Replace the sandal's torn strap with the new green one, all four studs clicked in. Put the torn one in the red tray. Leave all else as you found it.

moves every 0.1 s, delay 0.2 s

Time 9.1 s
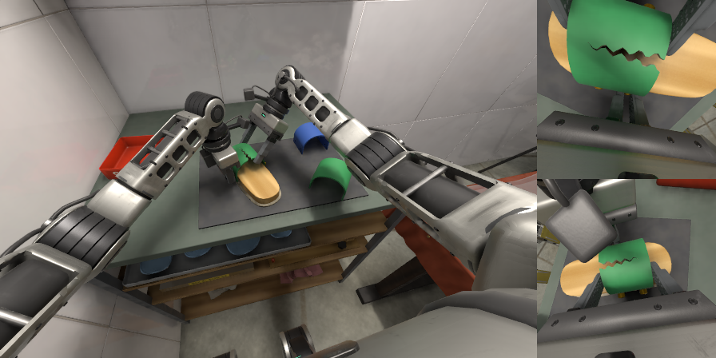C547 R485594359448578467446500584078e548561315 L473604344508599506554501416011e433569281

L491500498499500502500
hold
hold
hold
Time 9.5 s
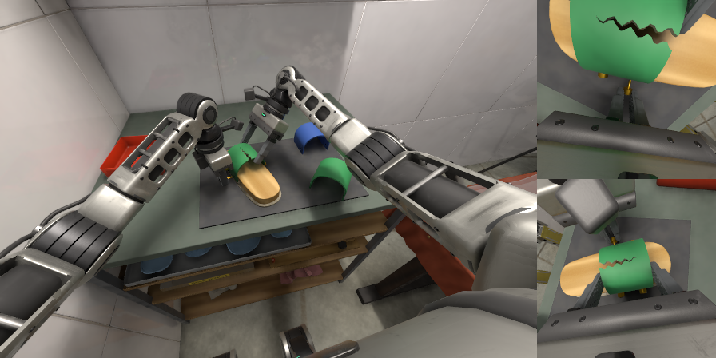C547 R485594359448578467446500584078e548561315 L468604342506600505554500416011e431570280

hold
hold
L500501502
L500502503
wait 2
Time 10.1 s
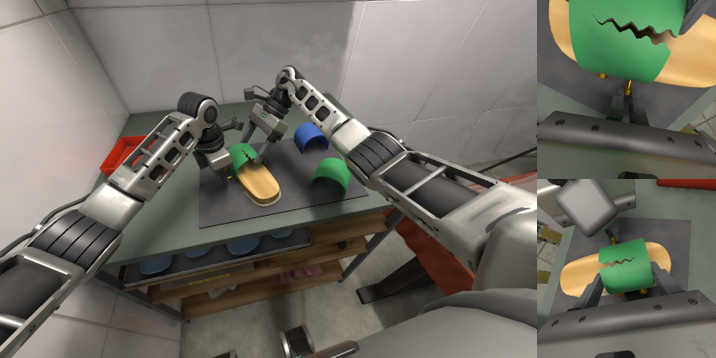C547 R485594359447578467446500584078e548561315 L468604342505600504554501416011e431569280

hold
L499502499500500499500
L497505496501501498500
L495507495
L495507497500500499515
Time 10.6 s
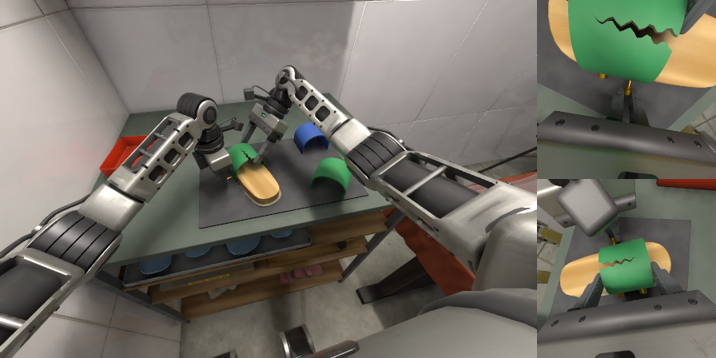C547 R485594359447578467446500584078e548561315 L468605342506600505554501416011e431570280

L497504499
L499502500499500500500
hold
L500501502
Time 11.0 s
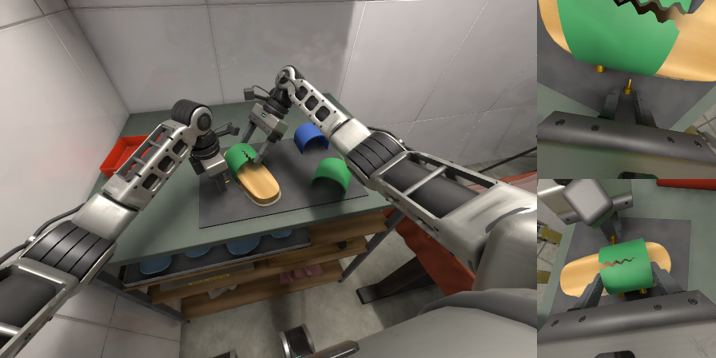C547 R485594359448578467446500584078e548561315 L466607340508600505553500415026e428572278

hold
hold
hold
L500492501
L499483504
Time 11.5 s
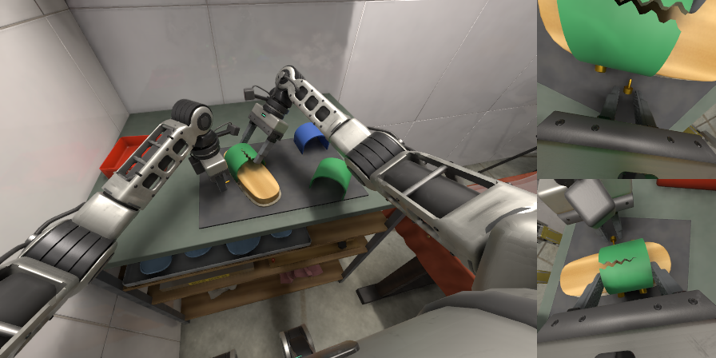C547 R485594359447578467446500584078e548561315 L466607340508600505553500415026e428572278

L495482515502500497500e496487507
L491487525504500493500e495486507
L491493525504500493500
L494498519503500495500
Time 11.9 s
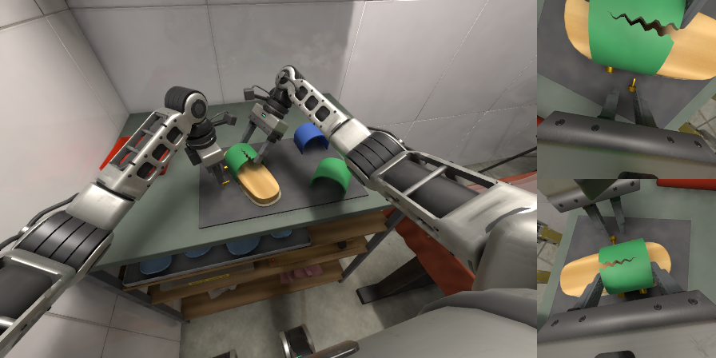C547 R485594359447578467446500584078e548561315 L465600344511599507553500415026e428569280

L497500511502500497500
L498500506
L499501503
hold
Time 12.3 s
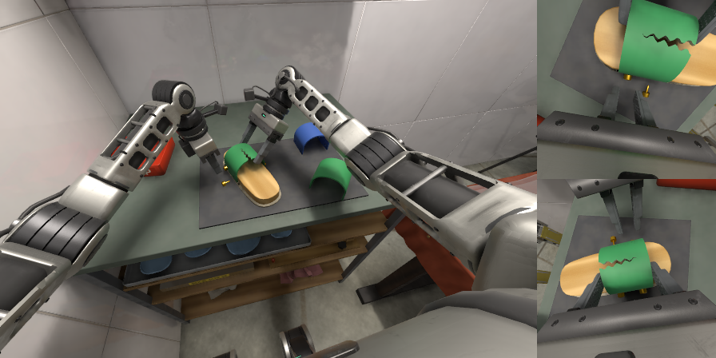C547 R485594359448578467446500584078e548561315 L463599351518598511553500415026e427566281

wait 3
L500501502
L500502502
L504507504498500503500
L508512506496500506497
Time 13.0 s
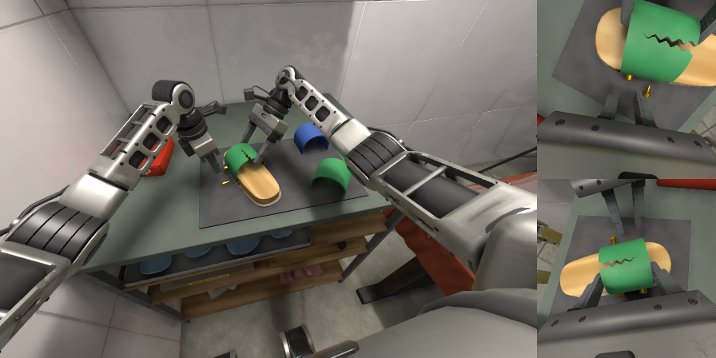C547 R485594359447578467446500584078e548561315 L463599351517598511553500415026e427566281

L510513508496500507500
L508513508496499506500
L505509505498499504500
hold
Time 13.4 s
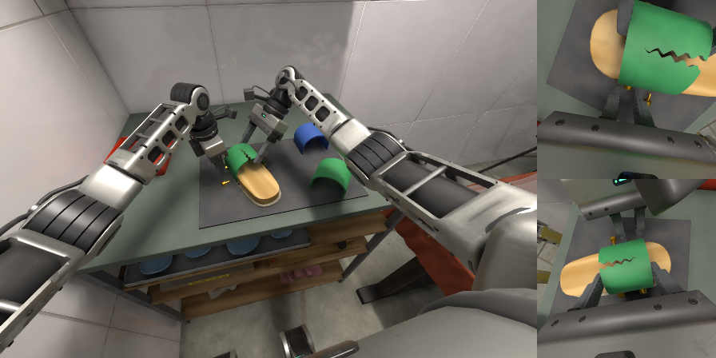C547 R485594359448578467446500584078e548561315 L466603353510599506553500415023e433563284

L500501501500500500500
L499501501500500500477
hold
hold
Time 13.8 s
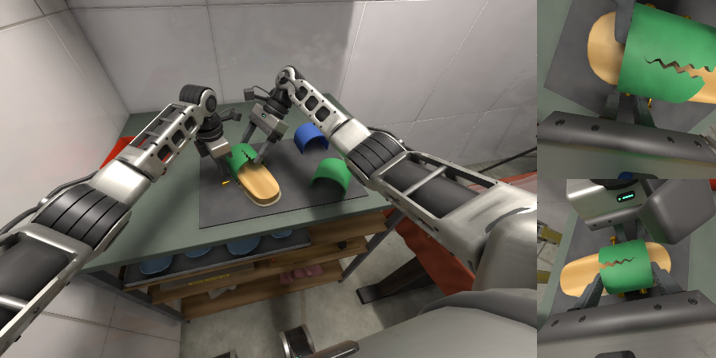C547 R485594359447578467446500584078e548561315 L467605354507600505554500416023e436561285

hold
L500501502
hold
hold
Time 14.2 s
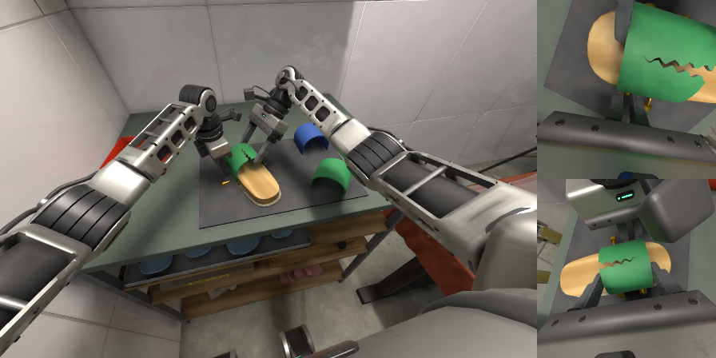C547 R485594359447578467446500584078e548561315 L467605354507600505554501416011e436562285

hold
L495501499
L490501495
L484502491499500500500
R502513501 L479503489
R503508503 L478507490
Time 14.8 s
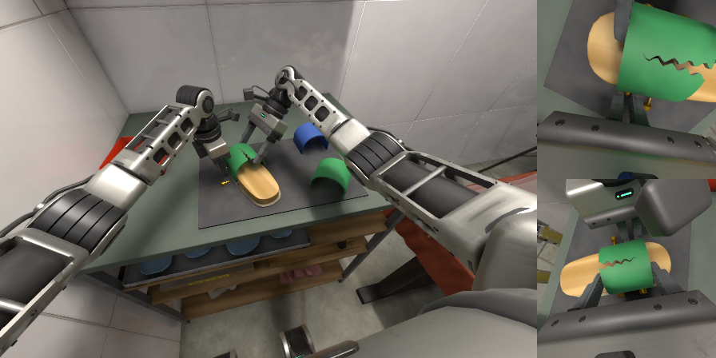C547 R484594358448578466445500583078e547561315 L466604353509599507554501416011e434563284

R503503502 L492509496499500501515
R502501502 L498507499
hold
hold
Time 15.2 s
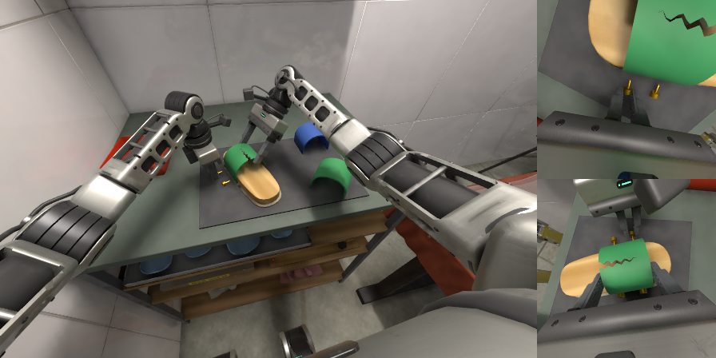C547 R485594358448578466445500584078e548561315 L460606350508600505554500416013e430566281

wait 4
L500501499
hold
hold
hold
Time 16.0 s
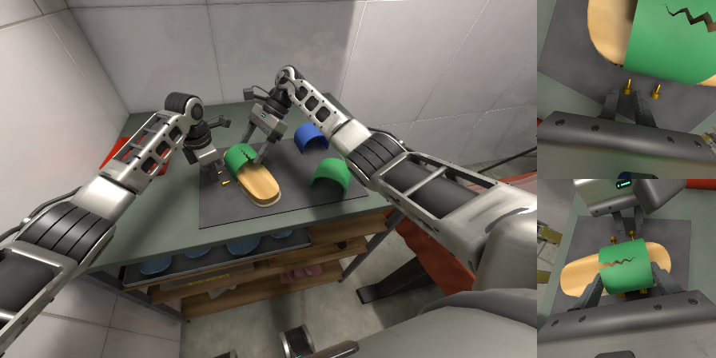C547 R485594358448578467446500584078e548561314 L460607349507600505554500416026e429566281

R501501501500501499518
hold
hold
hold
R502500501501500499500 L501498500501500498500
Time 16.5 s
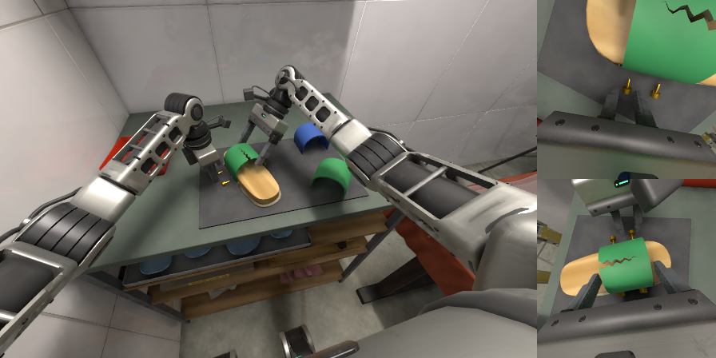C547 R485594359448579467447500585096e548561314 L460607349507600505554500416026e429567281

R508501505503499496500 L502493501503500495500
R516503510505499492500 L503488502506500491500
R522504514507500489500 L504483502508500488500
R522504516510500488487 L507482502509500486521e485509489
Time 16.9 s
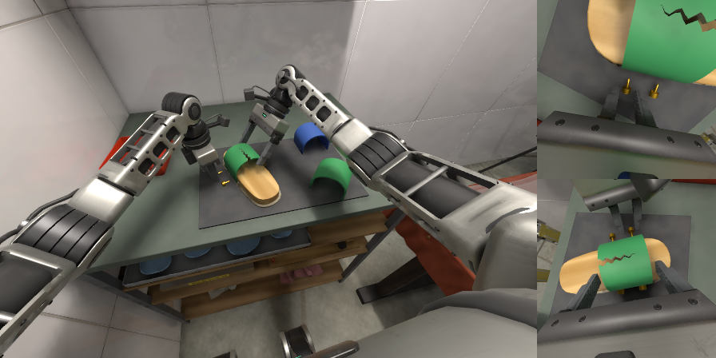C547 R487594360450581468447500585096e549561315 L460606349510599507554500416026e428567280

R517504515512500490500 L512483503510500485500
R510506513514501494470e510508497 L516484502510500484532
R503507511516501498500 L518484502510500484500
R499506510516501499479 L519484503510500485522
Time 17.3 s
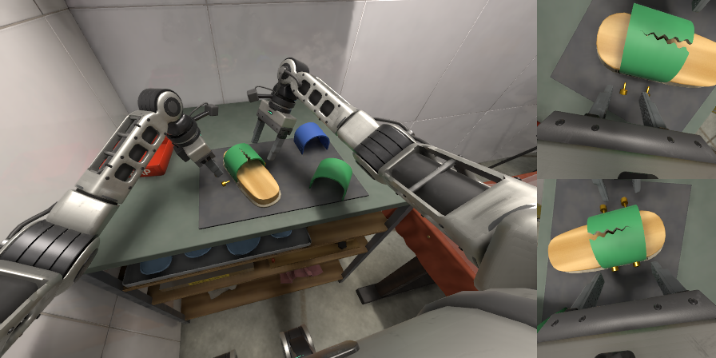C547 R495596366464591480446497584083e552558316 L463599350530593519554500416047e423571276

R497505509516502499500 L519485503509500485500
R497504507514502500491 L515487502508500488511
R498503505509501500500 L510491501506500492500
R499502503505500500500 L506494501503500495500
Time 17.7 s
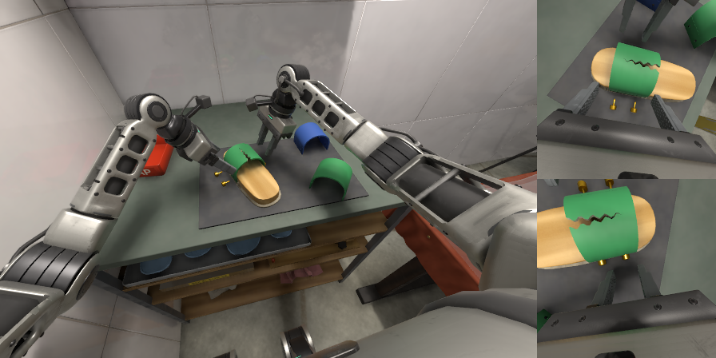C547 R496598370466594500447481583039e557563313 L470592351548582531554500416092e423577271

R499501502503500500500 L504498500502500497500
L502499500501500498500
R501500500501500500500
hold
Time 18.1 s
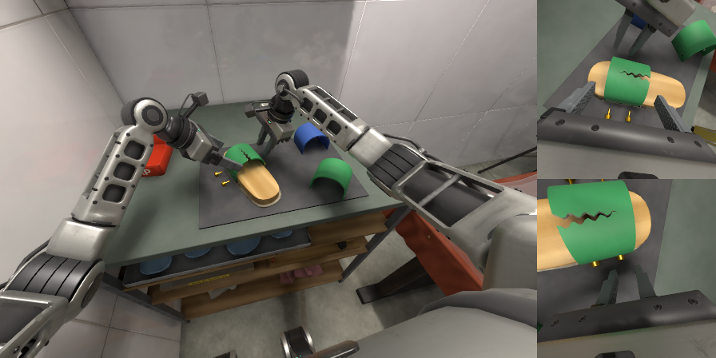C547 R495599372467593513448471580030e560565312 L474589351557574537554500416103e423580269

hold
hold
L500500500
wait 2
R495506497502501498497 L505505504500500500497
R491512495503502495494 L510511508500501500490
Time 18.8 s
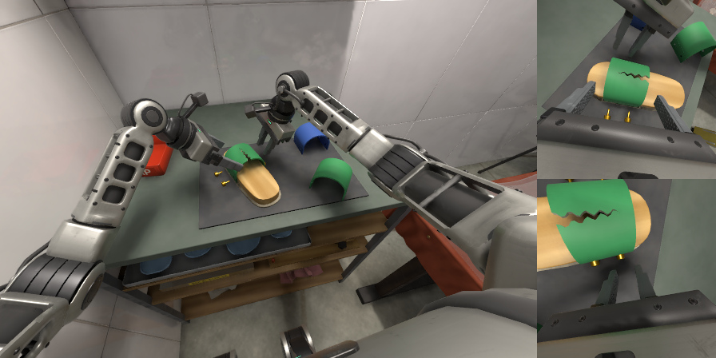C547 R495599372467593514448470580030e560566312 L474589351557573537554500416103e423580269

R489514494504503493500 L512514508
R490511495504503494500 L510512507
R494507496 L506508504
R498503499501501499500
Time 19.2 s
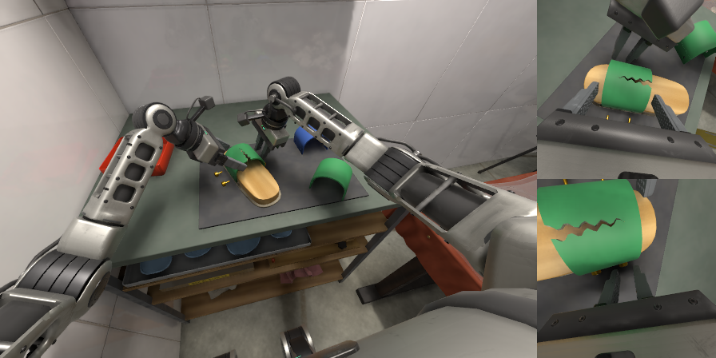C547 R492603370473595518449470580024e558567311 L478592354558573536554500416093e426580270

R500500500
R500499500500500500476 L500499500500500500477
hold
L500500500
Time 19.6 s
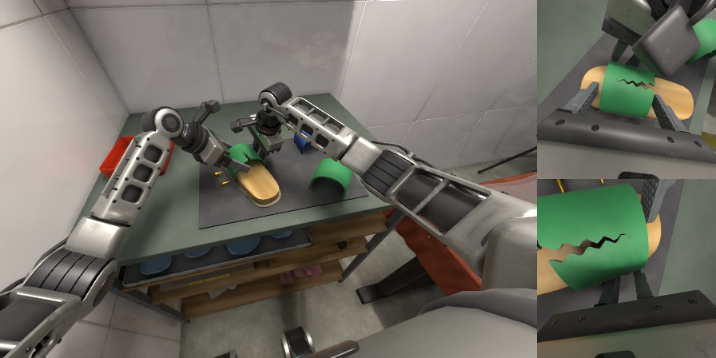C547 R491605369476595521449470581024e557568311 L479594355558573536554500416093e427580271

hold
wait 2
R501500501 L500507500500500500490
R504500502 L500512500
R509500506 L500514500
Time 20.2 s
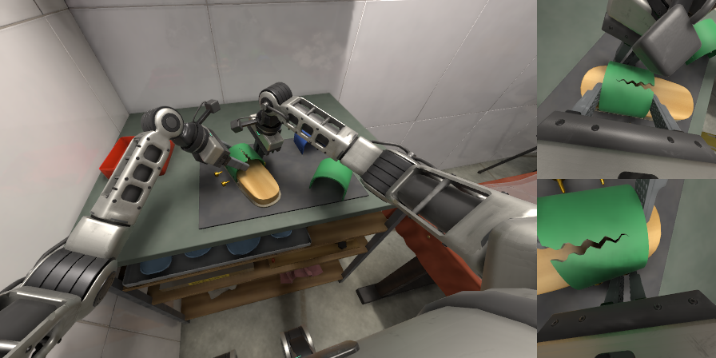C547 R491605369476595521449470581011e557568311 L479594355558573536554500416078e427580271

R516501510499500499500
R520502513498500497500
R521503514495501494500
R511506507490500492500
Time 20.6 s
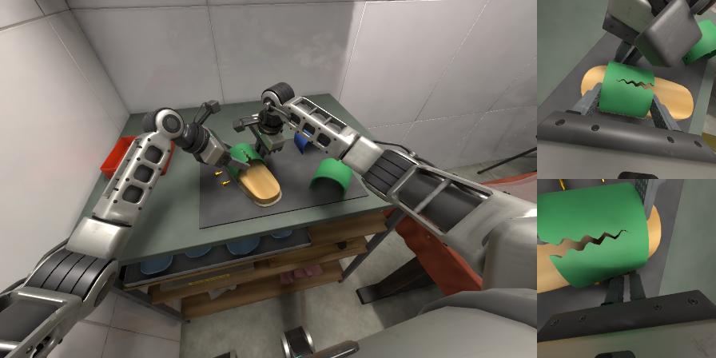C547 R492605370475595519449470581011e558568312 L480594356559572537553500415078e428580271

R501506502487500491500
R500506501486500491500
R501505500488500492515
R501504500493500495500
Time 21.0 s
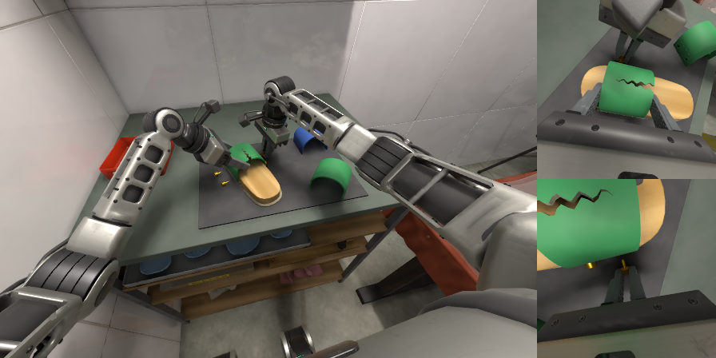C547 R497607374485599507447486584011e551562315 L480594356559572537553500415078e428580271

hold
hold
hold
hold
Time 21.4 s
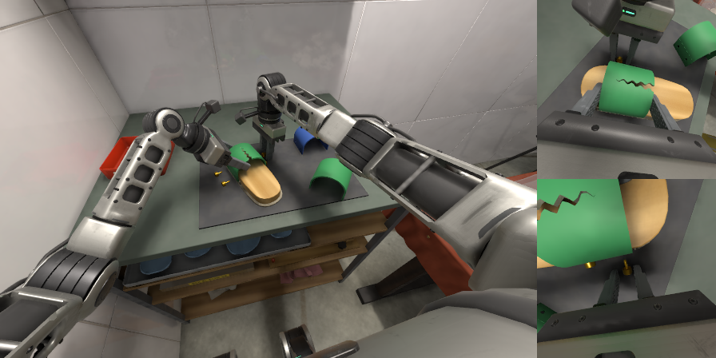C547 R498608373492600496446500584026e542556317 L480594356559572537553500415078e428580271

R501492500
R501482499500500501500
R502482494504500506500
R505490487507500511500e542528491
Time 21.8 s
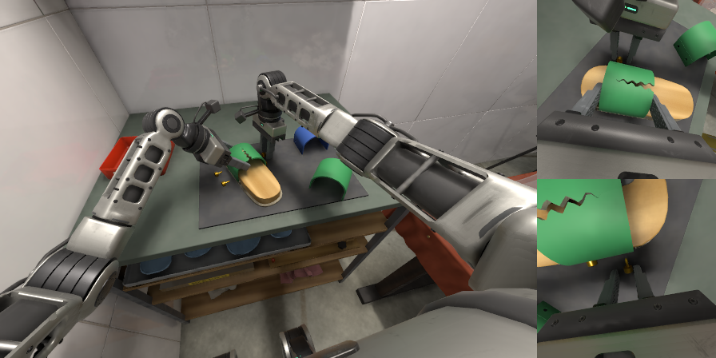C547 R498605373492600496446500584026e543555317 L480594356559572537553500415078e428580271

R509495483509499514500 L497514499499499502500
R508496482510499514500
R505498486508499511500
R503499491505499507500
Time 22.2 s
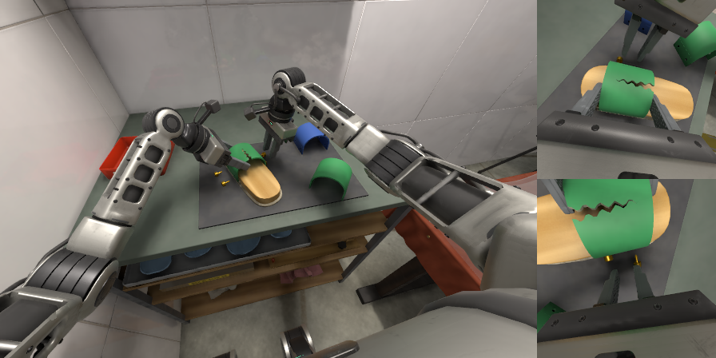C547 R500600367476597507447481583026e558564313 L480594356559572537553500415078e428580271

R501499495502500504500
R501500497501500502500
hold
hold
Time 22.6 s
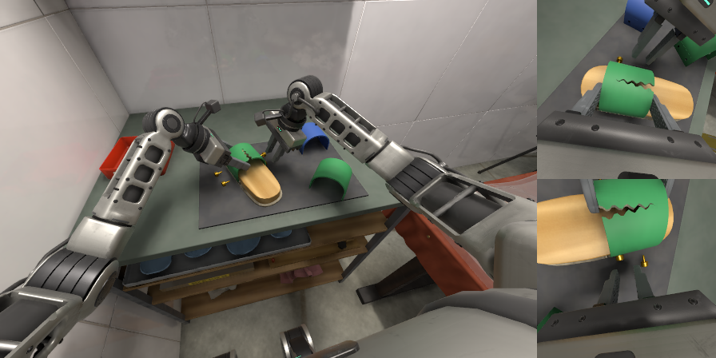C547 R502599363467594514449470581026e569570308 L480594356559572537553500415078e428580271

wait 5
R499501502
hold
hold
hold
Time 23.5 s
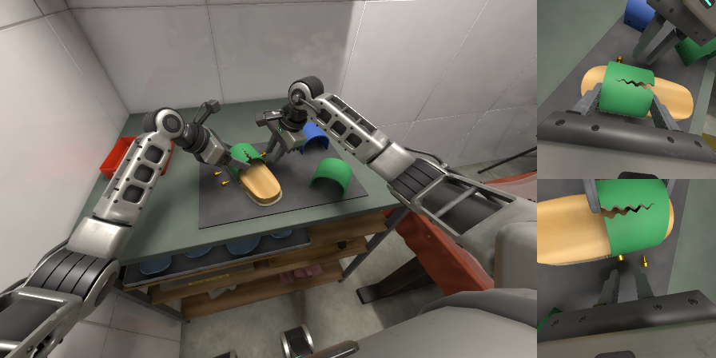C547 R502599363467593514449470580026e569570308 L480594356559572537553500415078e428580271

R495507498502501498500
R491512496503502495497
R490514495504503493500
R492513496504503494500
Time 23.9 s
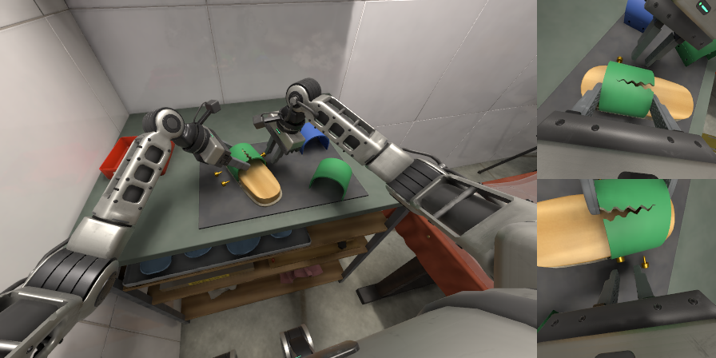C547 R501601363469594516449469580026e569570308 L480594356559572537553500415078e428580271

R495509498
R498503500500500499500
hold
R499501501500500500477
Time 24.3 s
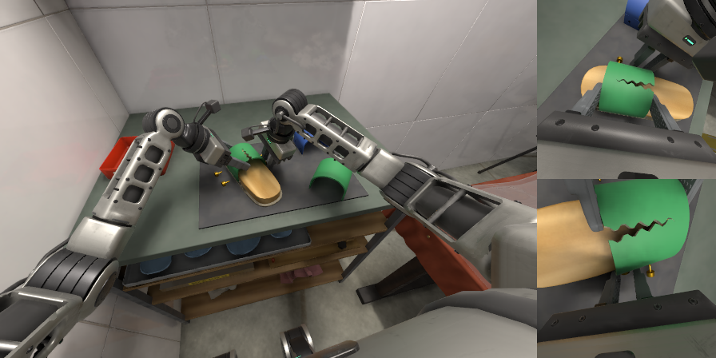C547 R498605361476595521450469581023e566572307 L480594356559572537553500415078e428580271

hold
R500501500
hold
hold
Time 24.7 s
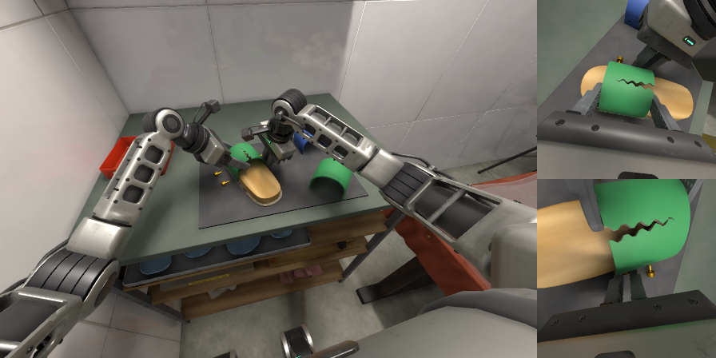C547 R498605361476595521449470581012e566572307 L480594356559572537554500416078e428580271

hold
R507501505
R514501510499500499500
R519502513498501497500
R516503510495500497500
R508504505491500494500 L498513499
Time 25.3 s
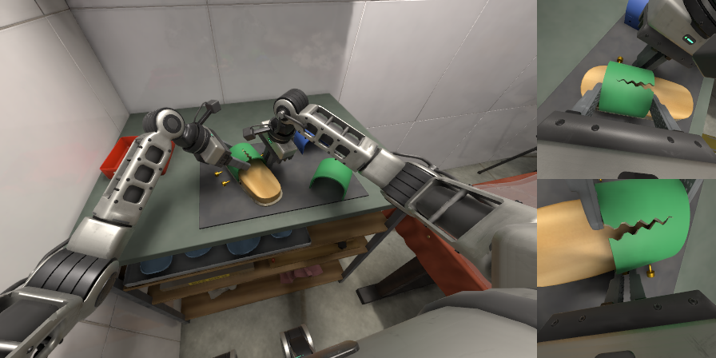C547 R500605363477595520449470581011e568572308 L480594356559572537554500416078e428580271

R503505502486500491500 L499511499
R501506501485500490500 L500507500
R501505501487500492515 L500503500
R500503500493500495500 L500502500
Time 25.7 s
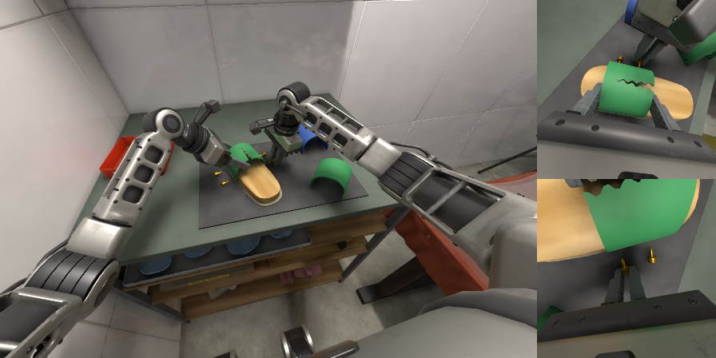C547 R505607365485599507448486584011e563567311 L480594356558572537554500416078e428580271

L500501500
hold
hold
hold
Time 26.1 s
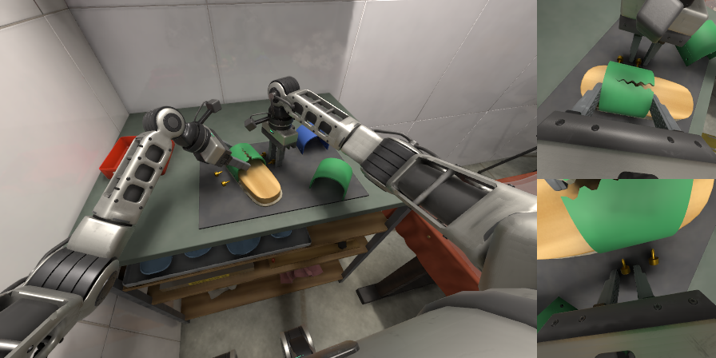C547 R505607365493600495447500585026e556563314 L480594355558573537554500416078e428580271

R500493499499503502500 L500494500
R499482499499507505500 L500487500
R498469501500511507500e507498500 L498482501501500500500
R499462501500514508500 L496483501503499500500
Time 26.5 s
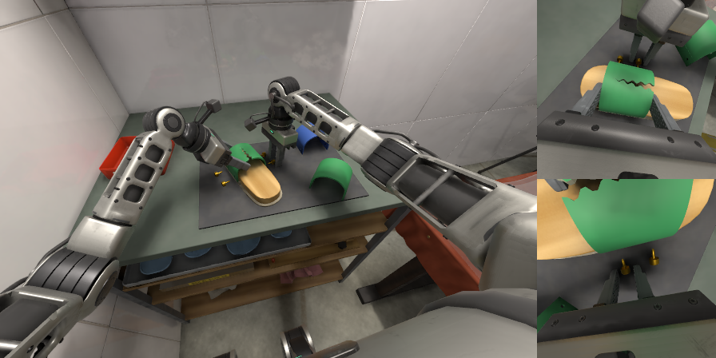C547 R505607364492600495448500586026e557563313 L480594355558573537554500416078e428580271

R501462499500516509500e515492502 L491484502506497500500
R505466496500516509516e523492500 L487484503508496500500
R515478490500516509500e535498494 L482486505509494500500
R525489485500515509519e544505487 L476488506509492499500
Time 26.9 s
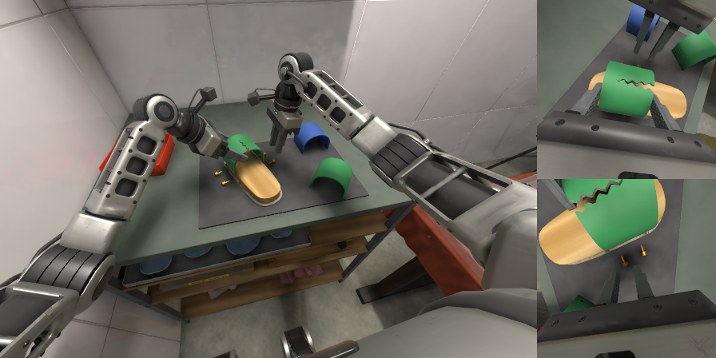C547 R505592364479598498466495594026e561561314 L478586356556572541556504417079e427579271

R532497481499515509500 L472491506508491499500
R533499480499515510516 L469494505505489499500e485503490
R534500480499515510500 L464497506501487499500
R535500480499515509515 L461500506498486499500
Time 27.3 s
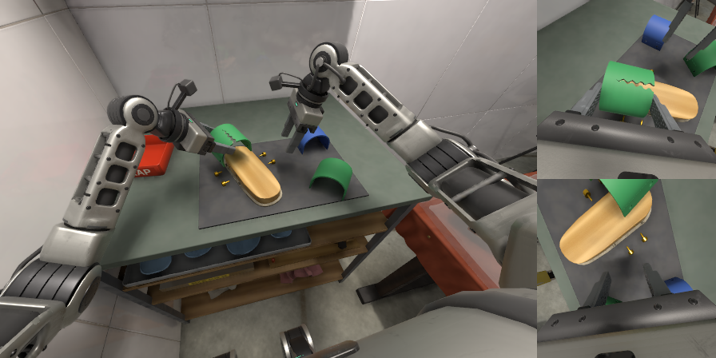C547 R514585359467594504490492599057e578562309 L468581358552565556564514425078e422581267

R535500480499516509500 L460502506497485499500
R534499481500516509515 L460502505497485498500
R534500481500515509500 L460502505497485498500
R534502481499515509500e540484454 L461502505497486499500
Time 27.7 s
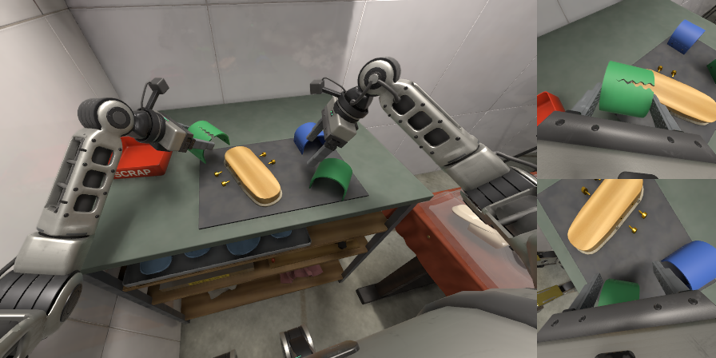C547 R529585350456589513515493599088e598565294 L452581361540565565578512439078e416581264

R529505484499513507500e534478459 L466501504497488499500e497499500
R522508487499510506500e523484465 L471501504498489499500e503501502
R519510489499509505500e512501468 L473501504498490499500e509503503
R517510490499508504500 L469502504497489499500e512502504
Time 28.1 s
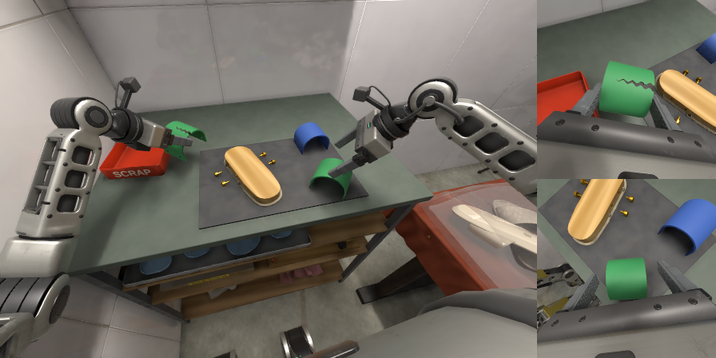C547 R543585342449583524537496593103e615558275 L436581363528567569589507456078e413581263

R514508492500506503500 L464502504497487499500e513501506
R508505495500504502500 L461501504497485498500e513500508
R505503498 L460501504497485498500e513497510
L462501504497486499500e512495511
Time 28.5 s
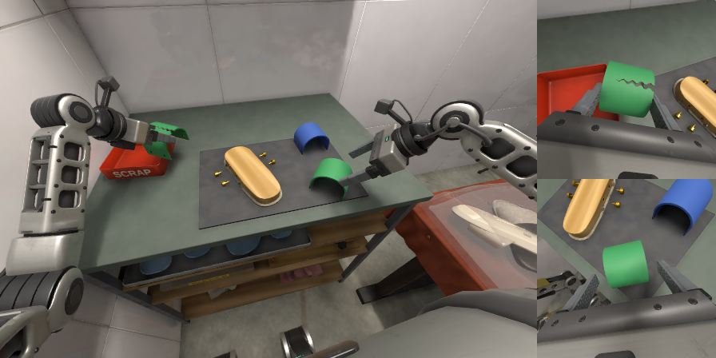C547 R550589338446579529547499588103e618561263 L422582365518569570596504471078e418582265

R501501500500500500500 L465501504498487499500e512493512
L472501503498489499500e510493511
L480501502498492500500e508494509
L489500501e505496505
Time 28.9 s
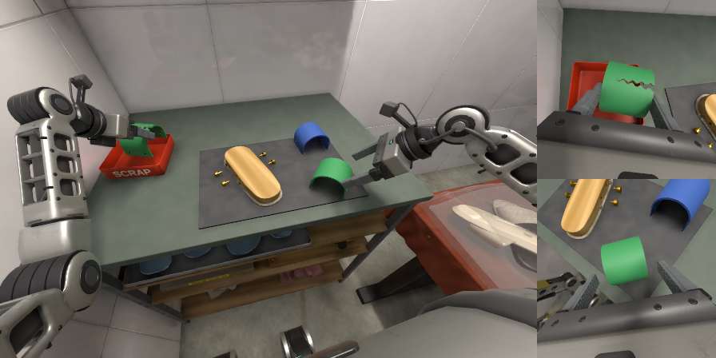C547 R551589337446579530549500587103e618562261 L406582366505572569600500492078e423579270

L496500501500499500500
hold
hold
hold
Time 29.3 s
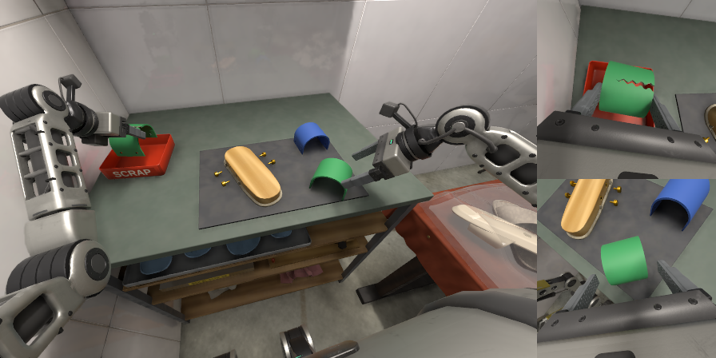C547 R551590337446579530549500587103e618562261 L400583367501573568600500499078e425578272

hold
R500500499
R500499499 L500499499
hold
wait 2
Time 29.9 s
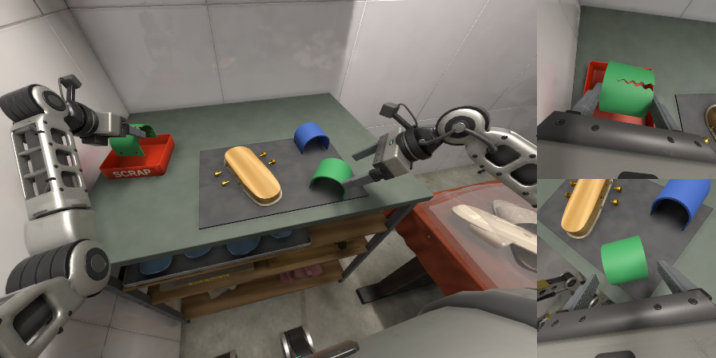C547 R551590337446579530549500587103e618562261 L400583367501573568600500499078e425578272

R497504501500499500497 L500511500
R494509501500498500500 L500522500
R493510503 L501528500
R493510503500499500495 L501526500
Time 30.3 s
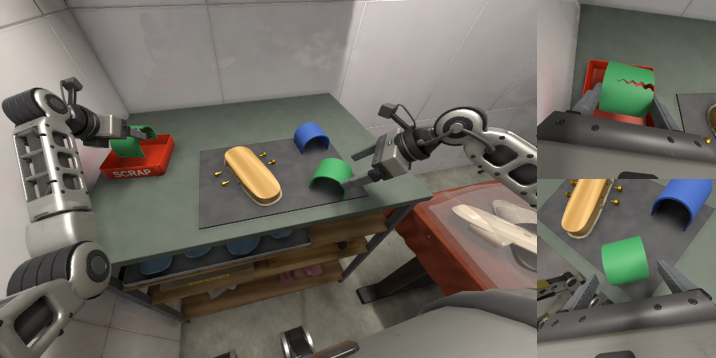C547 R550591337446579530548500588100e618562261 L400586367501573568600500499078e425578272

R493509503 L500521500
R494508503 L500514500
R496506502 L500507500
hold
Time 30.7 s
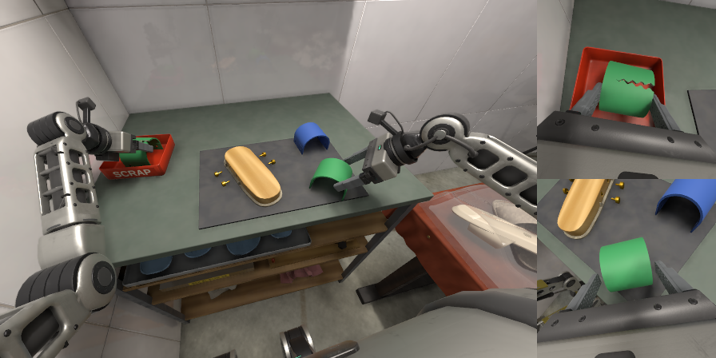C547 R547595339446579529547500588095e617563264 L400596367501573568600500499078e427582269

L500503500
R500500500500500500479 L500503500500500500515
hold
hold
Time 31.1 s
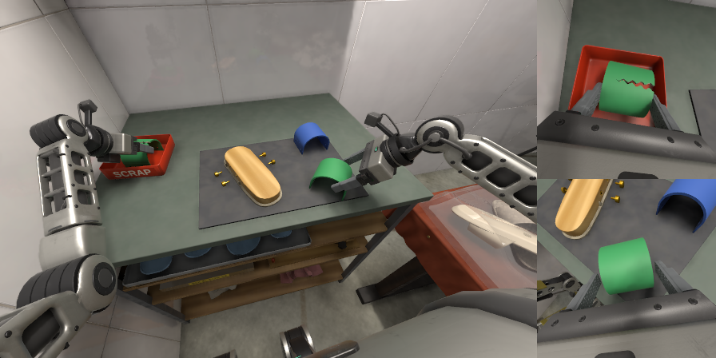C547 R547596339446579529547500588095e617563264 L400596367501573568600500499079e427583268

hold
hold
R500499500500500500495
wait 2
R500500500
R500498500500499500500 L500498500
R500490499500496500500 L500491500
